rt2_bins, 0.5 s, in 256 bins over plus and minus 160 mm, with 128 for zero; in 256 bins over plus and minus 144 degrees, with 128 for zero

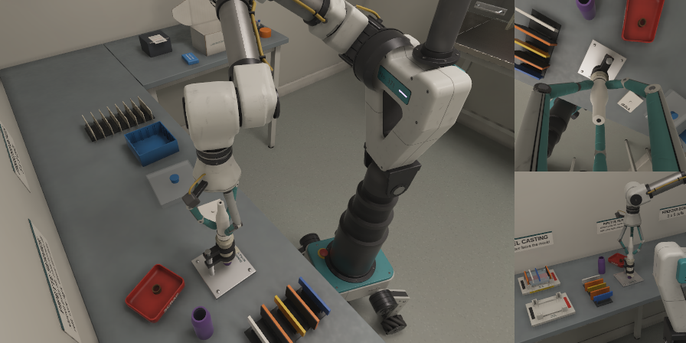R 491 112 168, 0 0 -100, 34 -94 0, 21, tips 0 -19 198, 14 8 197, -13 8 197. Camera 529 512 732, -19 -68 -71, -96 26 1

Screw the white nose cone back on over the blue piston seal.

0 129 128 128 128 128 135 219 128 118 131 145 135 134 115 137 134
